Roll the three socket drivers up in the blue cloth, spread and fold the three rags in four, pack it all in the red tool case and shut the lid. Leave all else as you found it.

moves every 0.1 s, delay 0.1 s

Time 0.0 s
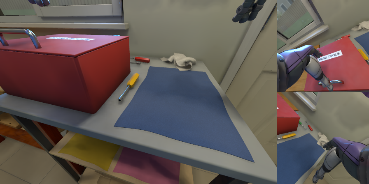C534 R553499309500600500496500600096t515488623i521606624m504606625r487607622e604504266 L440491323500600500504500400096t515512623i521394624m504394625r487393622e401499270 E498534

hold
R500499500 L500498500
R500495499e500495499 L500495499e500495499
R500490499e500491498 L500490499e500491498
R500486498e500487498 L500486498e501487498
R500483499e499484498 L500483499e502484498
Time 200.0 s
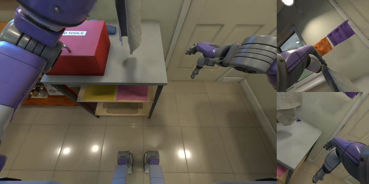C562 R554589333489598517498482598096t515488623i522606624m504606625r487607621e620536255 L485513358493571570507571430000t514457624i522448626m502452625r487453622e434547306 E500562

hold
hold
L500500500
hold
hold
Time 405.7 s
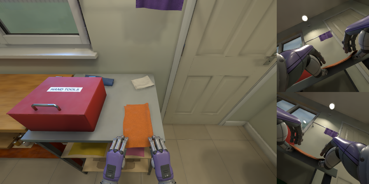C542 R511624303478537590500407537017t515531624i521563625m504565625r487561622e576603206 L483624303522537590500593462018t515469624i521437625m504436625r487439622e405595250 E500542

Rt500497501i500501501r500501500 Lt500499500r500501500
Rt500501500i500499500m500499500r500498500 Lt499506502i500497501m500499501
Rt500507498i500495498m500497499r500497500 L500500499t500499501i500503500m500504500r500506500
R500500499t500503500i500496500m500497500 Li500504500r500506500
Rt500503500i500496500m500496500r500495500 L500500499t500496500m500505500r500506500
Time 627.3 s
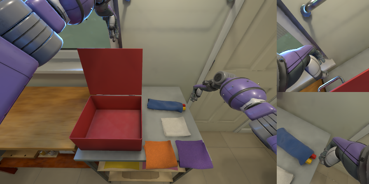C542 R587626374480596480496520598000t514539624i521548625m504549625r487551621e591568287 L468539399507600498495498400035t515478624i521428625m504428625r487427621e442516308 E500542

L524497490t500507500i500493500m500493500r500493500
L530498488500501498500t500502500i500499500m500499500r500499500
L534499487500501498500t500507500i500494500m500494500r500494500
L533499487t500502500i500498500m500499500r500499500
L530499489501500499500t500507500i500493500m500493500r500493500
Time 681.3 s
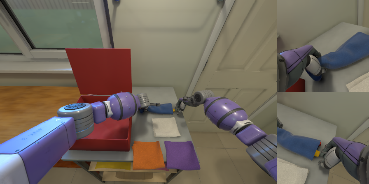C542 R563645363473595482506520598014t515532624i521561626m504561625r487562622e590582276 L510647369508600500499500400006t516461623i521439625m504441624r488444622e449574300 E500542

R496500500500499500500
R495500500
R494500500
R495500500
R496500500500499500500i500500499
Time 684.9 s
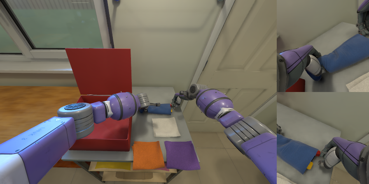C542 R560644374475594479496521598013t515533624i521561626m504561625r487562622e579578288 L510647369508600500499500400006t515461623i521439625m504441624r488444622e449574300 E500542

R495501499500499500500i501500500
R497500499
hold
hold
hold
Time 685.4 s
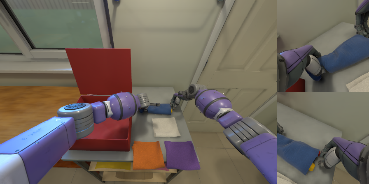C542 R558645374475594479495521598013t515533624i521561626m504561625r487562622e579579288 L510647369508600500499500400006t515461623i521439625m504441624r488444622e449574300 E500542

R502500500t500497500i500503499m500502500r500503500
R503499500i500504499
R505498500501500500500t500492500i500509500m500508500r500508500
R505497499t500498500i500503501m501503500r500502500
R505497499501500500500t500494500i500506501m501507500r500506500
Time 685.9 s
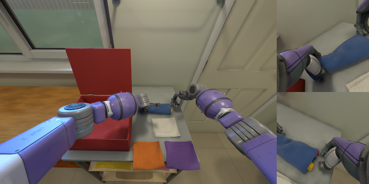C542 R560644374475595479495520598024t515528624i521567625m504566625r487567622e579579288 L510647369508600500499500400006t515461623i521439625m504441624r488444622e449574300 E500542

R504496499502500500500t500498500i500501500m500502500r500502500
R503496499t500492500i500507500m500507500r500507500
R502495498502500500500t500488500i500511500m500511500r500511500e508498496
R501494498t500484500i500515500m500515500r501512500e509498495
R499492498502501500500t500482500i499517500m500517500r501514500e509499494
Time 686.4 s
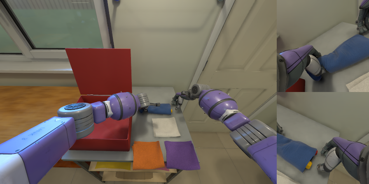C542 R562642373475595482495517598044t515517624i522577626m504577626r487577622e583579286 L510647369508600500499500400006t515461623i521439625m504441624r488444622e449574300 E500542

R497491497502501499500t500482500i499517500m500518500r500517500
R497486498503500499500t500482500i500518500m500518500r500520500
R496488497502500499500t501485499m500515500r500517500
R495488497502501499500
R494490497502501499500t500496499i500504499
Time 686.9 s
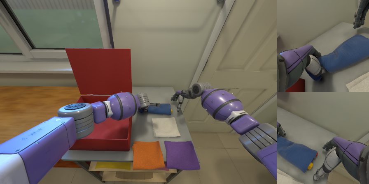C542 R560636372476596486496513599096t515490624i521602625m504603626r488603622e587578282 L510647369508600500499500400006t515461623i521439625m504441624r488444622e449574300 E500542

R494493497503500499500
R494497497503500499500
R493499498502500499500
R492500498502501499500
R491500498502501499500
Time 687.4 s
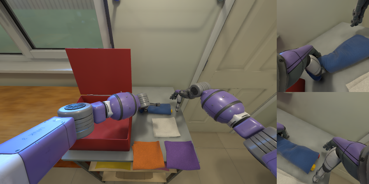C542 R557634371478597491497509600096t515488623i521606624m504605626r488605622e589579280 L510647369508600500499500400006t515461623i521439625m504441624r488444622e449574300 E500542

R490500498503501499500
R490500499
R489501498503500500500
R489500498503501500500
R489500498502501499500
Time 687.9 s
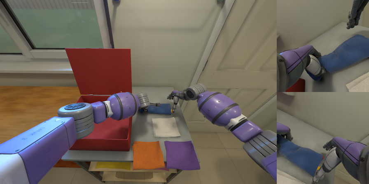C542 R551634370479598496499504600096t515488623i521606624m504605626r488605622e589581278 L510647369508600500499500400006t515461623i521439625m504441624r488444622e449574300 E500542

R489499499502501499500
R490500499
R492500499502500500500
R493501500
R495501500501500499500
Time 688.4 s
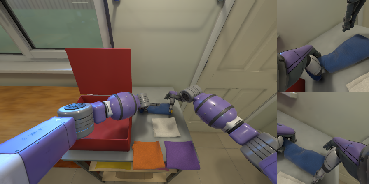C542 R547634370480598500500500600096t515488623i521606624m504605626r488605622e588583277 L510647369508600500499500400006t515461623i521439625m504441624r488444622e449574300 E500542

R497500500
hold
hold
hold
R499507500
R497513500
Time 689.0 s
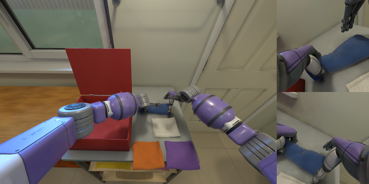C542 R545634370481598500500500600096t515488623i521606624m504605626r488605622e587584277 L510647369508600500499500400006t515461623i521439625m504441624r488444622e449574300 E500542

R496518499501500500500
R497518500
R497518500
R496516500
R497512500501501500500
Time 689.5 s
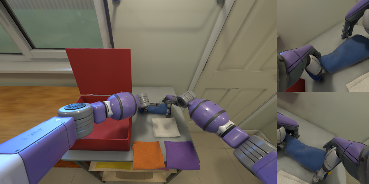C542 R544643370481598501500499600096t515488623i521606624m504605626r488605622e584587277 L510647369508600500499500400006t515461623i521439625m504441624r488444622e449574300 E500542

R498508500
R499504500
R500502500
hold
Rt500504501i500496501m500496499r500497499
